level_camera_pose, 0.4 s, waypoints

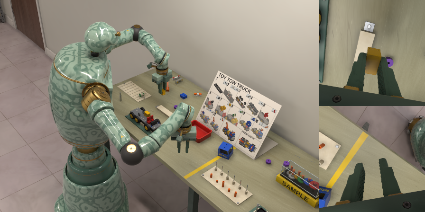R 103 1256 1406, 1 100 0, -100 1 4, 24. L 12 1284 1937, 1 100 1, 76 -1 65, 19. Base. Camera 1410, 0 58 81, 100 0 0
R526814602501600500400501504024 L503821734501600501576499565019 B500500500

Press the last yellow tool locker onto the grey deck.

L481821703501600500577499564000
